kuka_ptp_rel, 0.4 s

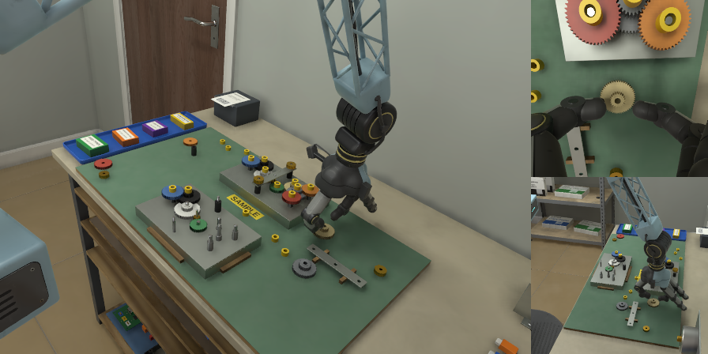R joints 20 54 4 96 7 30 -9, 735 -177 43, 3 11 -99, 96 -27 0, 31, tips 0 -28 158, 30 125 157, 0 26 160, -30 125 157. Torso joints 555. Camera 47 -420 596, 72 44 -54, 57 -82 10

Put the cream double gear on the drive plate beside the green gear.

PTP_REL {A1 0.03, A2 1.23, A3 0.05, A4 -0.44, A5 0.00, A6 -0.78, A7 -0.12}
GRIP(18.0)
SET_thumb({thumb_x 0.0, thumb_y 2.9, thumb_z 0.0})
SET_middle({middle_x 0.0, middle_y -3.9, middle_z 0.0})
